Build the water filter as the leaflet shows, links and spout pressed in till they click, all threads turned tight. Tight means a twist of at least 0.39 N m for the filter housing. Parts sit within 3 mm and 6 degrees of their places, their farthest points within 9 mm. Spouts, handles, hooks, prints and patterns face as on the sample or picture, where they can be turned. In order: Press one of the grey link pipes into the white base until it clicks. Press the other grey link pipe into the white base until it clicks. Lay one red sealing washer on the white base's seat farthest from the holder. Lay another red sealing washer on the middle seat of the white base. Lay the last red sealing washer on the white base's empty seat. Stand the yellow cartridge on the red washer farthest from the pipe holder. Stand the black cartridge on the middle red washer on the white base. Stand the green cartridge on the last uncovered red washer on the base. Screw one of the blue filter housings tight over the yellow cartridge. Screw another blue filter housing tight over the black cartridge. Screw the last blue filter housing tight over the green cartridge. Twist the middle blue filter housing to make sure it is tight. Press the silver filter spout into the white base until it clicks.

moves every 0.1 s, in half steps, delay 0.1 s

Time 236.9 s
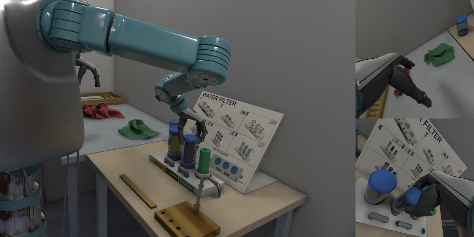C516 R518587484500600500592500540046t512514624i524575625m504576626e519511410 L402558560500600500445500416096t515512623i521394624m504394625e314511542

hold
R500500497499506498500
R500500497499498498500
R500500497500490500500
R500500497500492500500
hold
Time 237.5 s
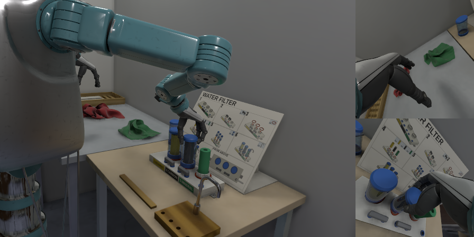C516 R518587484500600500589500545046t516514624i523575625m504576625e520511408 L402558560500600500445500416096t515512623i521394624m504394625e314511542

hold
Rt512532492i497478494m500488497
Rt504511499i498492499m500496499
Rt500499500i500501500m500501500
Ri500501500m500501500
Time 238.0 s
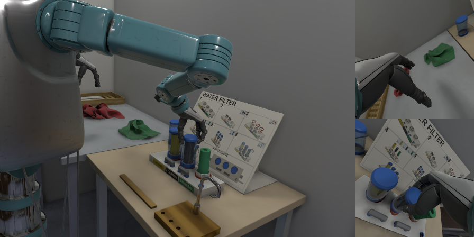C516 R518587483500600500588500547048t516513625i523576626m503576625e520511408 L402558560500600500445500416096t515512623i521394624m504394625e314511542

Rt501499500i500502500m500501500
Rt501498500i500502500m500502500
Rt501494500i500505500m500505500
Rt500494500i498509500m501509500
R500500500t499497500i498507500m501506500
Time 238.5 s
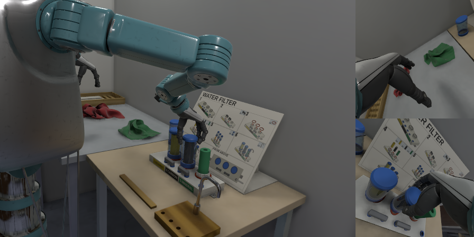C516 R518587483500600500589500545057t517509625i523581626m503581626e520511408 L401558560500600500445500416096t515512623i521394624m504394625e314511542

Rt499501500i498502500m500502500
Rt499502500
Rt499502500
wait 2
R500476500t500494500i500506500m500506500
R498452504t500493500i500507500m500507500
R489450521500496500500
